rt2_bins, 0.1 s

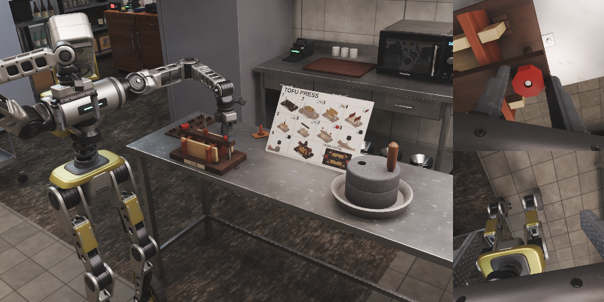R 302 -158 1260, 0 0 -100, 0 -100 0, 110. L 346 444 987, 0 0 -100, 91 -42 0, 42. Base. Camera 1511 -757 1760, -63 64 -45, 73 68 -6

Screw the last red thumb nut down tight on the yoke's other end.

0 128 128 128 128 128 128 0 128 128 128 127 129 171 158 128 128 128
